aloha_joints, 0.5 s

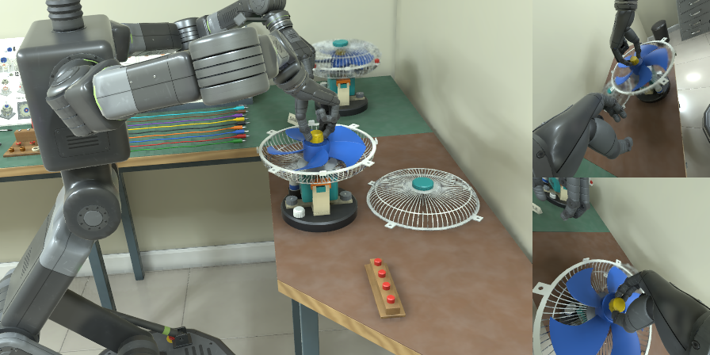R joints 116 47 -115 120 -113 57 -114, 463 -143 200, -1 0 -100, 96 27 -1, 22, tips 15 29 124, 24 65 125, 7 65 125, -10 40 63, -21 39 56. L joints 75 38 -57 97 88 -77 -14, 489 94 228, 0 0 -100, -37 93 0, 37, tips 15 -21 124, 24 -72 125, 6 -73 125, -10 -40 66, -21 -39 60. Torso joints 315. Camera 110 -1194 688, 19 86 -47, 96 -26 -7
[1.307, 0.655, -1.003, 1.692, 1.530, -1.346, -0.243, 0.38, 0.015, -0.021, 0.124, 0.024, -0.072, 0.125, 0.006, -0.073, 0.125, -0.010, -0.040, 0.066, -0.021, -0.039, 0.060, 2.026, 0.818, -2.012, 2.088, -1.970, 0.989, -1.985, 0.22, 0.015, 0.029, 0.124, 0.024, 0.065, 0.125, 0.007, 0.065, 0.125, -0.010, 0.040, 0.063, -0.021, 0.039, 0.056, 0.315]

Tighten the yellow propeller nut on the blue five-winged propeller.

[1.308, 0.654, -1.002, 1.691, 1.531, -1.347, -0.242, 0.38, 0.015, -0.020, 0.124, 0.023, -0.071, 0.125, 0.006, -0.073, 0.125, -0.010, -0.040, 0.066, -0.021, -0.039, 0.060, 1.962, 0.480, -1.930, 1.929, -1.844, 1.679, -0.922, 0.07, 0.017, 0.046, 0.119, 0.022, 0.055, 0.122, 0.005, 0.054, 0.121, -0.010, 0.040, 0.058, -0.021, 0.040, 0.053, 0.314]
